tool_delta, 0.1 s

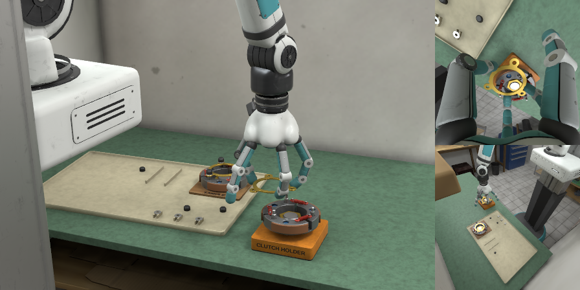R 87 567 1239, 0 100 0, 81 0 -59, 65, tips 0 -40 143, 90 -29 145, 24 33 144, -24 33 143, -89 -29 145. Base. Camera 667, -1 37 93, 100 2 0

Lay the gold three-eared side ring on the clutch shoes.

R493534501500500495485t500506499i500500500m497495499r504495498l500500500
